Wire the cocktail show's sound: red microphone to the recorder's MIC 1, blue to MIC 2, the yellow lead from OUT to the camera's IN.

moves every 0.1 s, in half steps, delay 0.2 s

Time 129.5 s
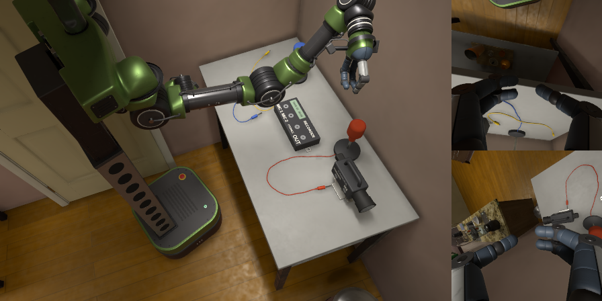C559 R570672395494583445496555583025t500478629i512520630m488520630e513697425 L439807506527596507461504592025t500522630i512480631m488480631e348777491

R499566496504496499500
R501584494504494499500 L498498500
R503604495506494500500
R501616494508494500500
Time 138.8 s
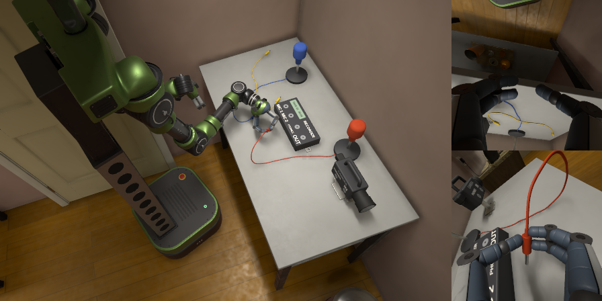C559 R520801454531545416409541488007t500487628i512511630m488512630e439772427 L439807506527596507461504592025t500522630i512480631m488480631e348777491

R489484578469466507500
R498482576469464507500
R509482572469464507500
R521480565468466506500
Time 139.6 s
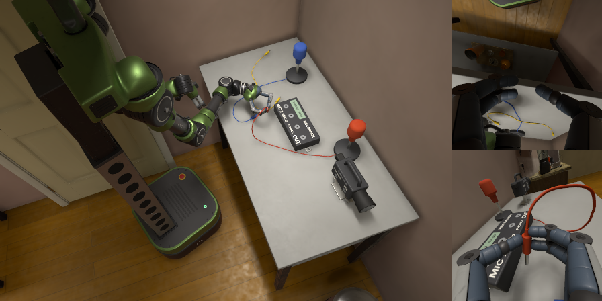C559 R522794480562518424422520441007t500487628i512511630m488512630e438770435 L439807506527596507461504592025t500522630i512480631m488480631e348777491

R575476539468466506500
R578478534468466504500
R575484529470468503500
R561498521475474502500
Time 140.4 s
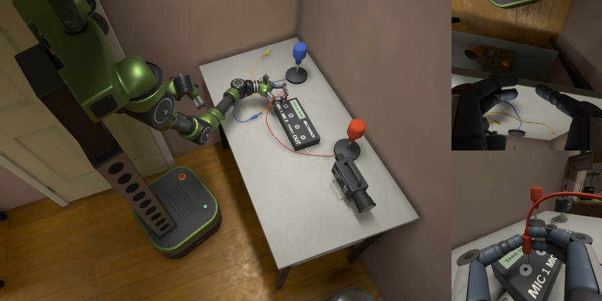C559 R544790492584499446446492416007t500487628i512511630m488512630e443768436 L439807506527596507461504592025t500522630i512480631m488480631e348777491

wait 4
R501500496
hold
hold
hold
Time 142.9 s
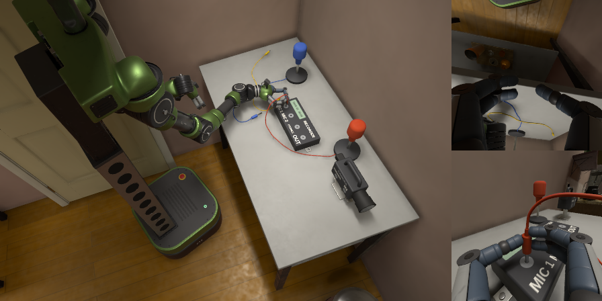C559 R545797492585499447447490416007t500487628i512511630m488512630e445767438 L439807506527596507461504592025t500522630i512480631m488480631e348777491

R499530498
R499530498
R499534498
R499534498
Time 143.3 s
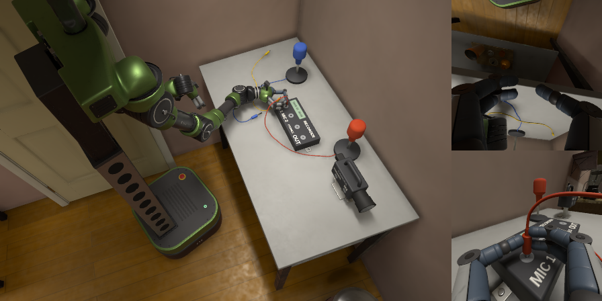C559 R545800492585498447447491416006t500488627i512510630m488512630e446766439 L438807506527596507461504592025t500522630i512480631m488480631e348777491

R499528498
hold
hold
hold
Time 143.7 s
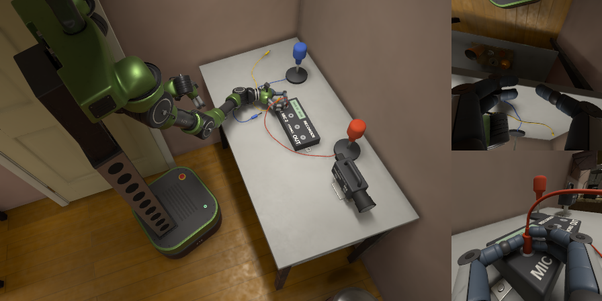C559 R545802492585498447447491416006t500488627i512511630m488513630e447765441 L438807506527596507461504592025t500522630i512480631m488480631e348777491

R497508495
R497496495
R499494496
R499494498
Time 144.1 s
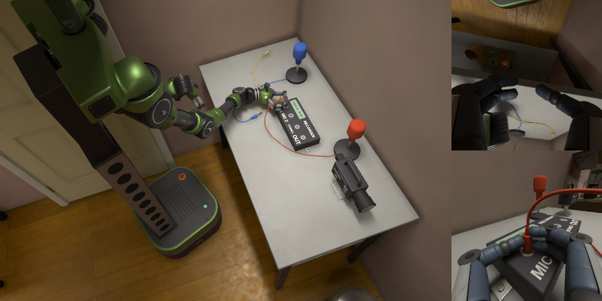C559 R545802492585499447447491416006t500488627i512511630m488512630e447766441 L438807506527596507461504592025t500522630i512480631m488480631e348777491

R497494497
hold
hold
hold
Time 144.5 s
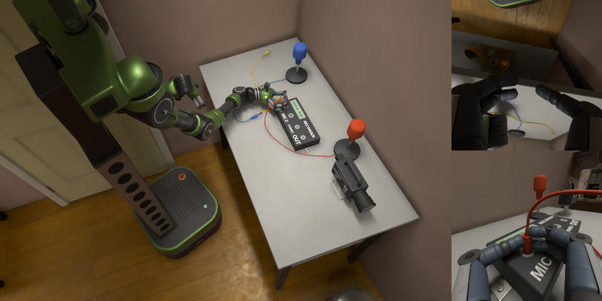C559 R545802492585499447447490416006t500488627i512511630m488512630e446766440 L439807506527596507461504592025t500522630i512480631m488480631e348777491

R499500498
R499502498
Rt500508495i500494496m500492496
R499502498t500498500i500503499m500501499
Rt500491502i500509501m500507500
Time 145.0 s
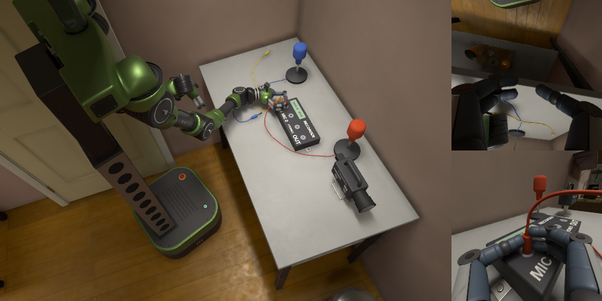C559 R545802492585499447447490416006t500488627i512511630m488512630e446766440 L439807506527596507461504592025t500522630i512480631m488480631e348777491

Rt500491502i500510501m500508500
Rt500491502i500509501m500508500
Rt500496501i500504500m500504500
Rt500499500i500501500m500501500
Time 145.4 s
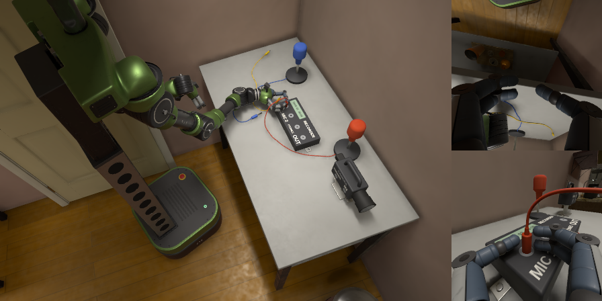C559 R545803492585499447447490416021t500480629i512519631m488518630e446766440 L439807506527596507461504592025t500522630i512480631m488480631e348777491

R494498500t500501500
R476496513
R457488524502500499500
R443468529509504498500
R443444523517508496500
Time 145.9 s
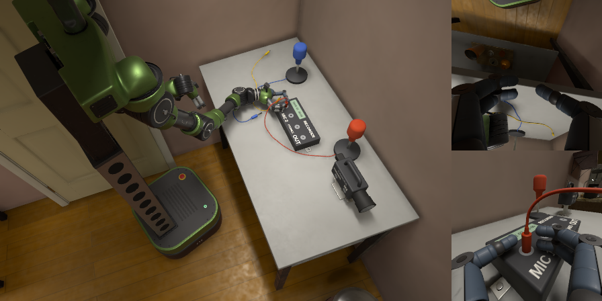C559 R544803492585499447447490416026t500478629i512521631m488521630e446766440 L439807506527596507461504592025t500522630i512480631m488480631e348777491

R451430506530512495500
R461424490538516495500
R468428478542518496500t500503499i500498500m500499500
R470436470542520498500t500501500m500498500
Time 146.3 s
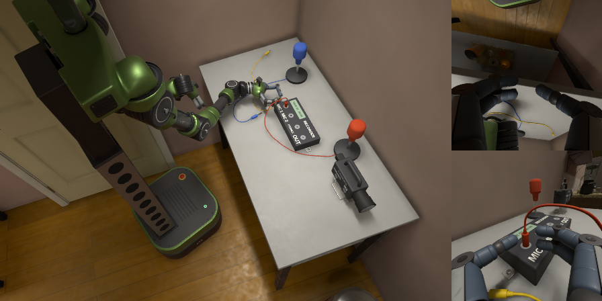C559 R535795497583502444444498417025t500478629i512521631m488521630e442767440 L439807506527596507461504592025t500522630i512480631m488480631e348777491

R472446464543520500500t500503499
R473454460543520502500t500500501
R474460456542520504500
R476466455542520504500
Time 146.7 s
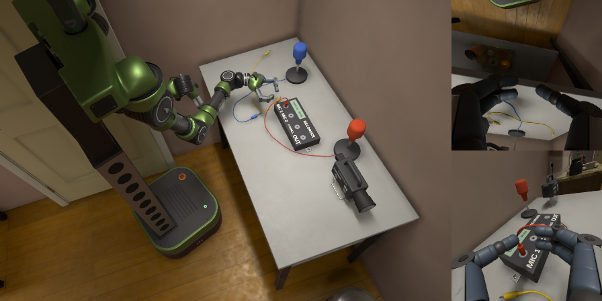C559 R530785492577517438436519426022t500480629i512519631m488519630e439769436 L439807506527596507461504592025t500522630i512480631m488480631e348777491

R477474451542522506500
R480478450541522508500
R480484448543522509500
R480488448541520510500 L498502500500500502500
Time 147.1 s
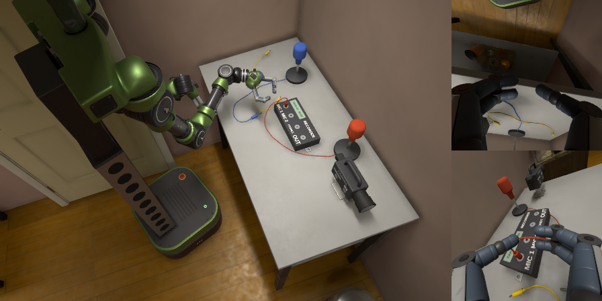C559 R526779485569535436427534441022t500480630i512519630m488519630e437771432 L439807506527596507461504592025t500522630i512480631m488480631e348777491

R481492446541520510500 L490516498497496503500
R481496446540522512500 L482536498492492506500
R481500446540522512500 L470558497489488510500
R481504446540522512500 L462576497486484513500
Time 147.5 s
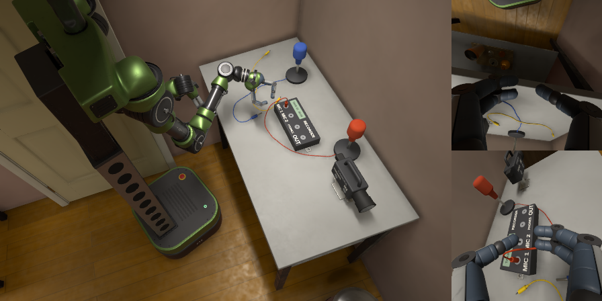C559 R522778476558554440419542459022t500480630i512519630m488519630e436773428 L438808506526596507460504592025t500522630i512480631m488480631e348777491

R481508444540522512500 L456588495485480517500
R483508444540524512500 L452596494483478518500
R483512442538526514500 L452592492483478518500
R483514442538526514500 L458580494485480517500
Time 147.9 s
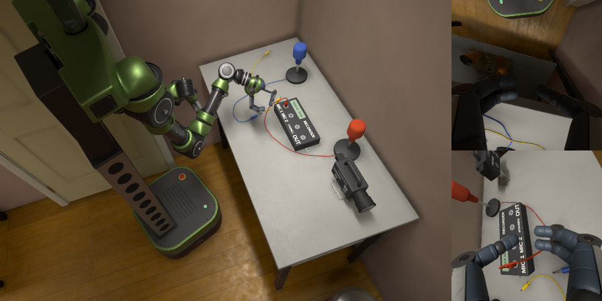C559 R519779466545574450411543483022t500480630i512519630m488519630e435774421 L432821505517598501451508587025t500522630i512480631m488480631e345776491

R482518442535526515500 L472552495
R482518442536528513500
R482520442535528515500
R482522442533530515500
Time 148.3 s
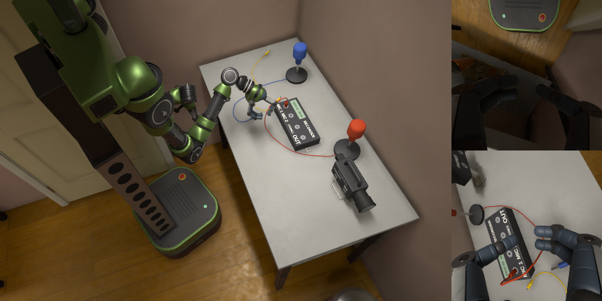C559 R516782457532587462407536506022t500480630i512519630m488519630e433775416 L425834504509599495441509580025t500522630i512480631m488480631e344776490

R480526441532532514500
R478526441532534514500
R476528440530534514500 L498500500
R473528442528536513500
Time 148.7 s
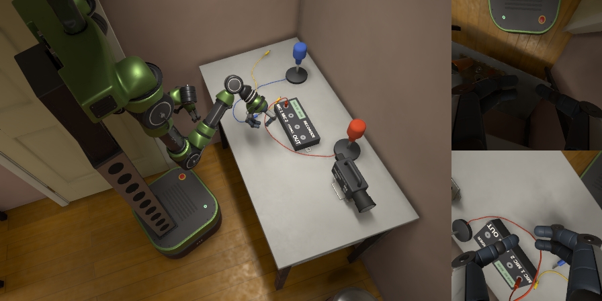C559 R513786448520595475407527527022t500480630i512519630m488519630e431776412 L425835504509599495441509580025t500522630i512480631m488480631e344776490

R471530443526536513500
R466528446524538512500
R457526450522538512500
R451520457518538511500
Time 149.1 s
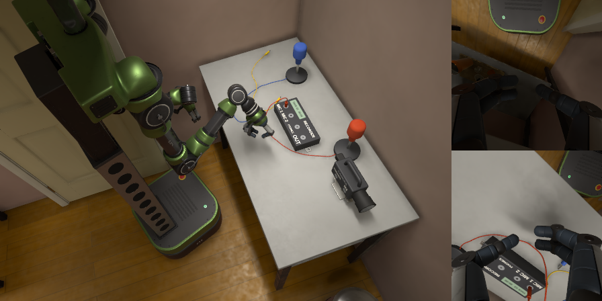C559 R508792438507599490415511551022t500480630i512519630m488519630e426777405 L425835504509599495441509580025t500522630i512480631m488480631e344776490

R462512470510528509500
R477504484505514505500
hold
R498498500500500500500
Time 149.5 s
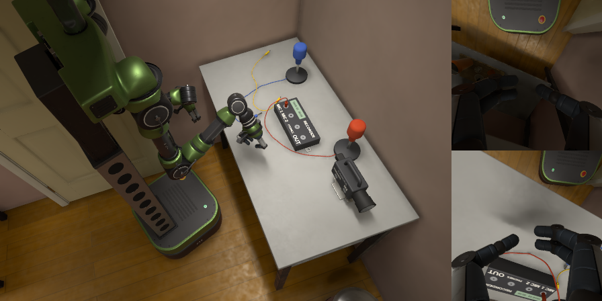C559 R501795431501600499426501567022t500480630i512519630m488519630e422777402 L425835504509599495441509580025t500522630i512480631m488480631e344776490

hold
hold
hold
hold
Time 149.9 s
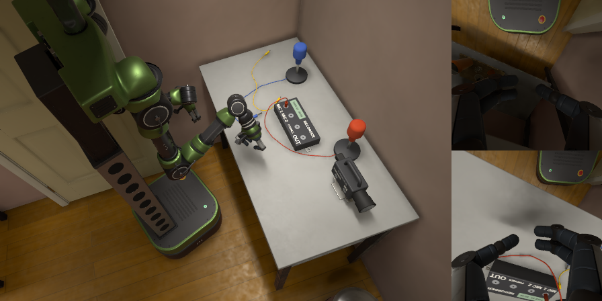C559 R500795431500600500427500568022t500480630i512519630m488519630e422777402 L425835504509599495441509580025t500522630i512480631m488480631e344776490

L499498498
hold
hold
L496498499
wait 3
R498496500 L500496500
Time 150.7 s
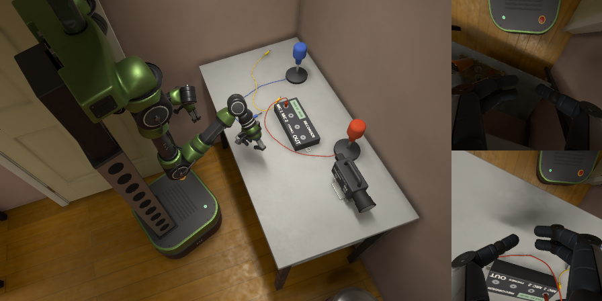C559 R500795431500600500427500568022t500480630i512519630m488519630e422777402 L425834504509599495441509580025t500522630i512480631m488480631e344776490

R498486500e500486500 L500486500e502486500
R498470500e500470500 L500470500e502470500
R498452500e500454500 L498452500e502454500
R496438499e503448503 L496438499e500448500
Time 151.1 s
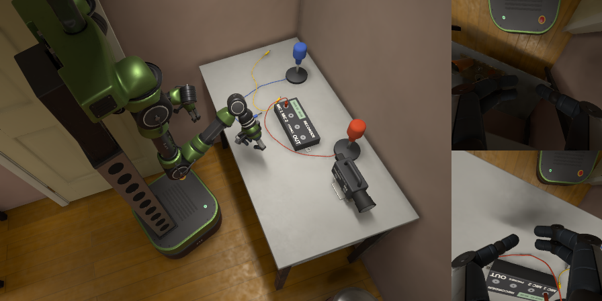C559 R501793431500600500427500568022t500480630i512519630m488519630e422775402 L425832504509599495441509580025t500522630i512480631m488480631e344774490

R496434499e505446503 L496436499e500448500
R498440500e503448503 L498440500e502448500
R500446500e502448500 L500448500e502448500
R500446500e500448500 L500446500e502448500
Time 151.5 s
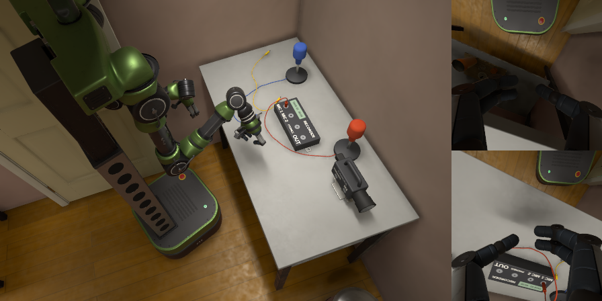C559 R500784431500600500427500568022t500480630i512519630m488519630e422769403 L425823504509599495441509580025t500522630i512480631m488480631e344768490

R499446498e500448500 L498446500e502448500
R497446497e500448500 L499446498e500448500
R497448497e498448500 L497450497e500448500
R498450500e498448500 L498452500e502448500
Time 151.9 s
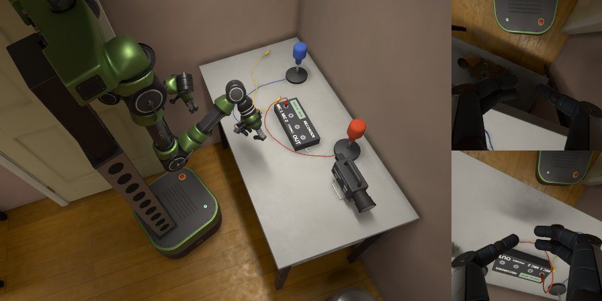C559 R501775431500600500427500568022t500480630i512519630m488519630e423760403 L425814504509599495441509580025t500522630i512480631m488480631e344759490

R498458500e497448497 L498458500e502448500
R498472500e495460497 L498472500e502460500
hold
hold
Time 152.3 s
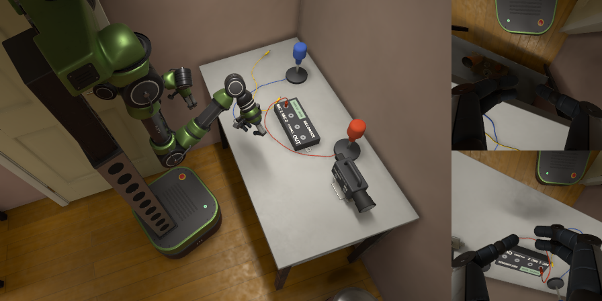C559 R500767431500600500427500568022t500480630i512519630m488519630e422751403 L425806504509599495441509580025t500522630i512480631m488480631e344750490

R498498500 L498498500
hold
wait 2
B501500499
B507497494
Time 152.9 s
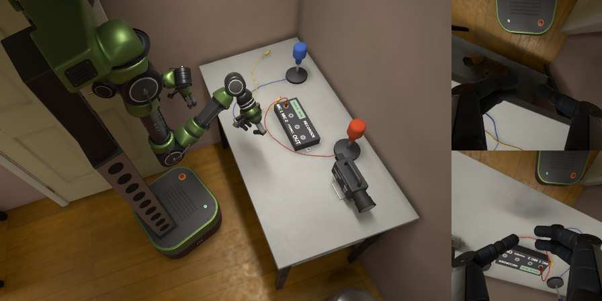C559 R501766431500600500427500568022t500480630i512519630m488519630e422748402 L425806504509599495441509580025t500522630i512480631m488480631e344747490

B518492484
B530486472
B541480462
B549476455
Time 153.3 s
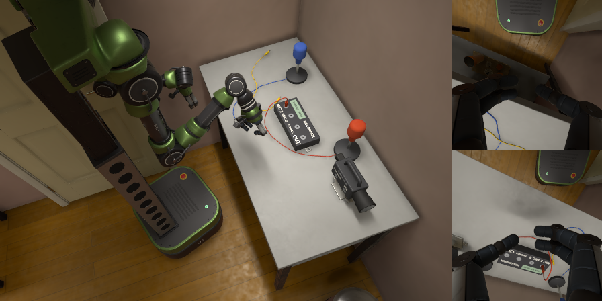C559 R502765429501600500428501570022t500480630i512519630m488519630e424748402 L428805504509599495443510581025t500522630i512480631m488480631e348747492

B554473450
B556472448
B556472448
B553474450
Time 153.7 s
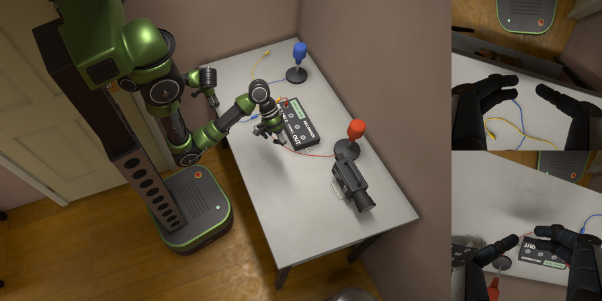C559 R523766417500600499437500578022t500480630i512519630m488519630e441748400 L459806500508599493453510588025t500522630i512480631m488480631e377747498

B547477455
B539481463
B529486473
B517492484
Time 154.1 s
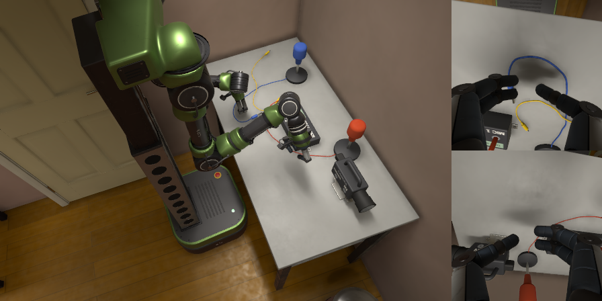C559 R544766400500600500449500586022t500480630i512519630m488519630e459748395 L492806491507599493466509594025t500522630i512480631m488480631e410747501

hold
hold
hold
hold
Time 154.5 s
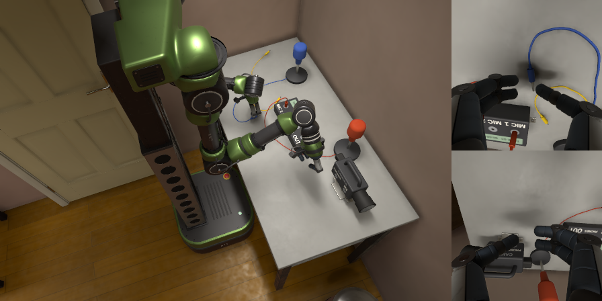C559 R551767392499600500454500589022t500480630i512519630m488519630e466748392 L504806486506600492472509595025t500522630i512480631m488480631e422747501

hold
hold
hold
hold
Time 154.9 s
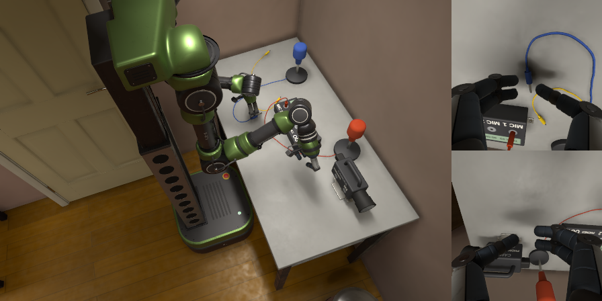C559 R549766393500600500454500589022t500480630i512519630m488519630e466748392 L502805487507599492471510595025t500522630i512480631m488480631e422747501

L494498501500500500500
hold
hold
hold
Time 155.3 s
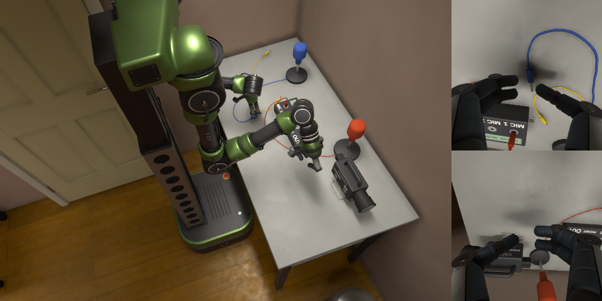C559 R550766393500600500454500589022t500480630i512519630m488519630e466748392 L503805487506599492471509595025t500522630i512480631m488480631e422747501

E501501
E514513
E541536
E570562
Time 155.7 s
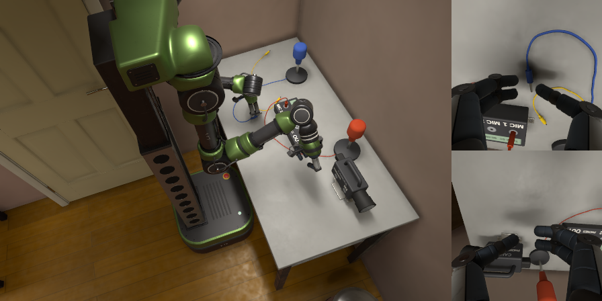C559 R550766393500600500454500589022t500480630i512519630m488519630e466748392 L503805487506599492471509595025t500522630i512480631m488480631e422747501

E586576
E579570
E553547
hold
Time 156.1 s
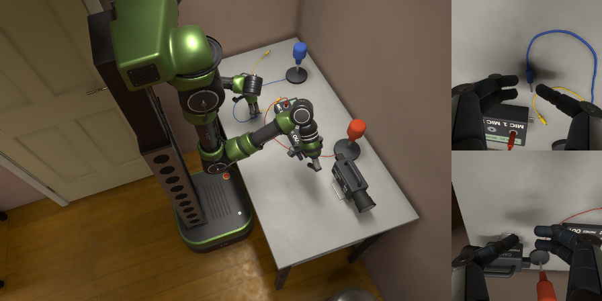C559 R550766393500600500454500589022t500480630i512519630m488519630e466748392 L503805487506599492471509595025t500522630i512480631m488480631e422747501

hold
hold
hold
hold
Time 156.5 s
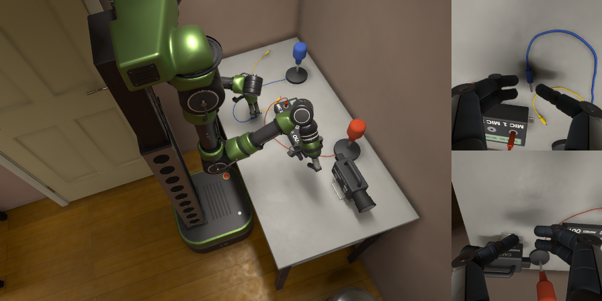C559 R550766393500600500454500589022t500480630i512519630m488519630e466748392 L503805487506600492471509595025t500522630i512480631m488480631e422747501

hold
L500522500501498503500
L502546501501496504500
L502566501502494507500
L502568501502494507500
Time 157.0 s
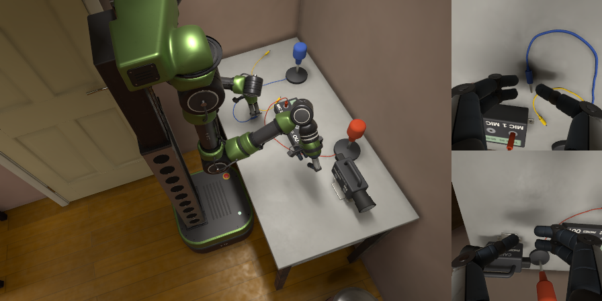C559 R550766393500600500454500589022t500480630i512519630m488519630e466748392 L503809487505600493470509595025t500522630i512480631m488480631e423747501

L500556500
L498540499
L498526499
L498516499
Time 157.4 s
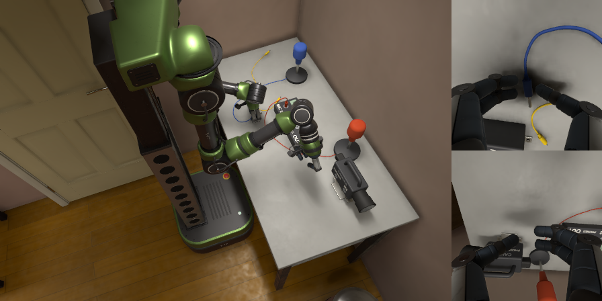C559 R550766393500600500454500589022t500480630i512519630m488519630e466748392 L503819487502600494468507594025t500522630i512480631m488480631e427748499

L498508499
hold
hold
Lt500496501i500505500m500505500
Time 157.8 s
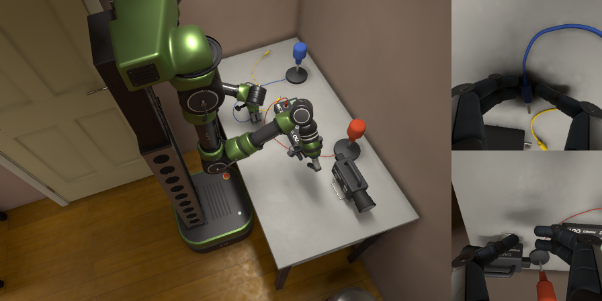C559 R550766393500600500454500589022t500480630i512519630m488519630e466748392 L503821487502600494468506594024t500521629i512480631m488480631e427748499

hold
Lt500496501i500505500m500505500
Lt500496501i500505500m500505500
Lt500496501i500505500m500505500
Lt500496501i500505500m500505500
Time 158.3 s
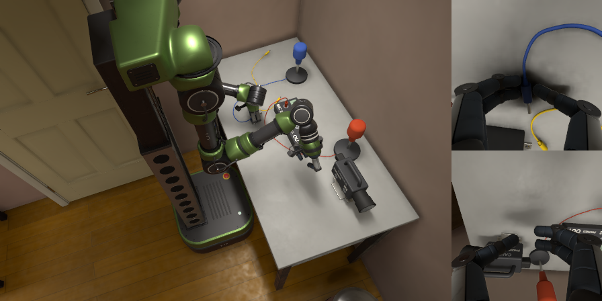C559 R550766393500600500454500589022t500480630i512519630m488519630e466748392 L503821487502600494468506594016t500517629i512484631m488484631e427748499

Lt500501501i500502500m500502500
Lt500497498i500503498m500503498
Lt500493497i500506497m500506497
Lt500490495i500508496m500508496
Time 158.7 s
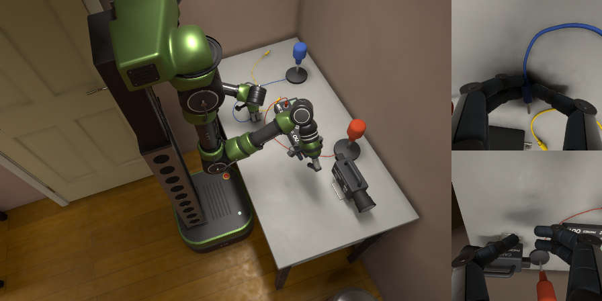C559 R550766393500600500454500589022t500480630i512519630m488519630e466748392 L503821487502600494468507594010t500514629i512488631m488488631e427748499

L498498499
L498490499
L498478499
L498464499
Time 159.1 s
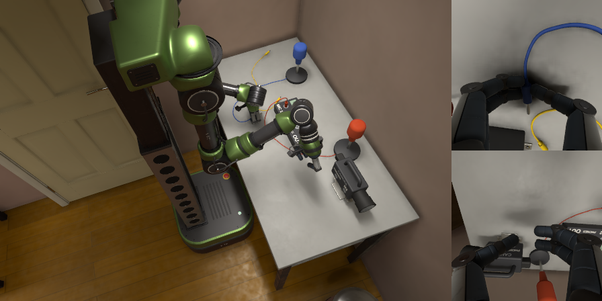C559 R550766393500600500454500589022t500480630i512519630m488519630e466748392 L503821487502600494468507594007t500513628i512489630m488488630e427748499

L498464499
hold
L497490501
hold
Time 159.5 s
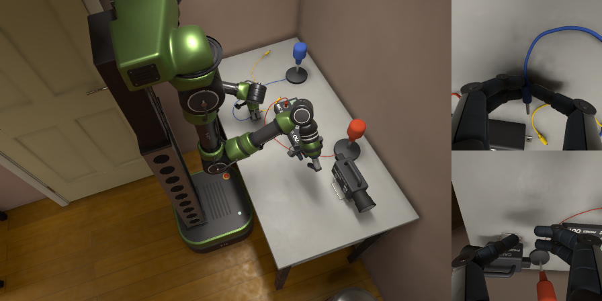C559 R550766393500600500454500589022t500480630i512519630m488519630e466748392 L504816487502600494468507594007t500513628i512489630m488488631e426748500

hold
hold
L488484498504512501500
L480470496510526501500
L475460494514538502500
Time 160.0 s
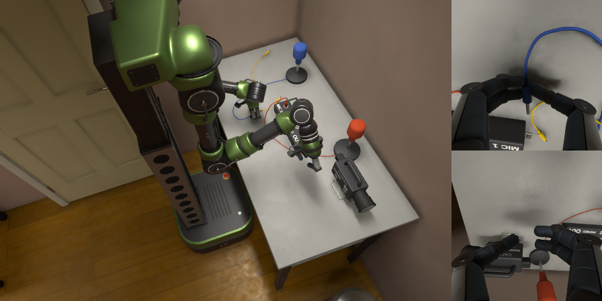C559 R550766393500600500454500589022t500480630i512519630m488519630e466748392 L503815487502600494468507594007t500513628i512489630m488488631e426748500

L475458494518542504500
L478458495517544506500
L482460498518544508500
L485460500520544509500
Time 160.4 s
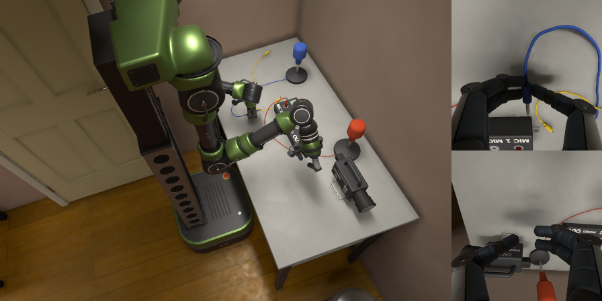C559 R550766393500600500454500589022t500480630i512519630m488519630e466748392 L500810486500600500485500599007t500513628i512489630m488488631e423747502

L490460499523542507500
L492460498523542507500
L497460497523542507500
L501460498524540510500
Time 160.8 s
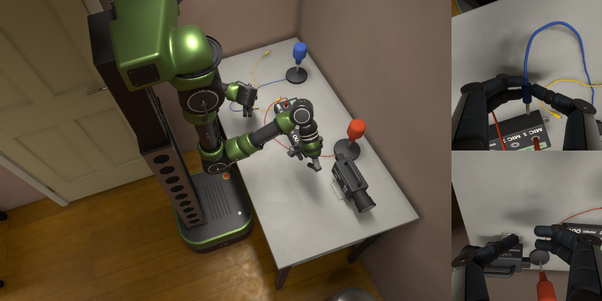C559 R550766393500600500454500589022t500480630i512519630m488519630e466748392 L498803486497599512511488599007t500513628i512489630m488488631e422747504

L503462497526538510500
L508462496528538511500
L512464495528538511500
L517464493530536512500
